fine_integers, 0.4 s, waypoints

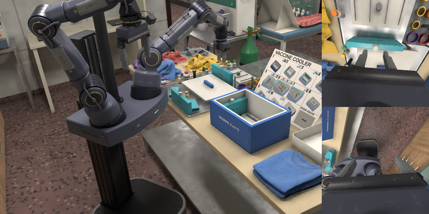R 331 -200 504, 0 0 -100, 0 -100 0, 110. L 194 729 146, 0 0 -100, 86 -51 0, 44. Base. Camera 1026 -990 883, -54 69 -48, 82 57 -10
33104,-20016,50433,31406,-5,-29,11000,19443,72862,14618,-27309,-15523,54,4422,0,0,0

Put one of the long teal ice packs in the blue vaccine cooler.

33106,-19987,50430,31412,-6,-13,11000,19399,72783,10356,-27313,-15492,38,4422,15,3,-6
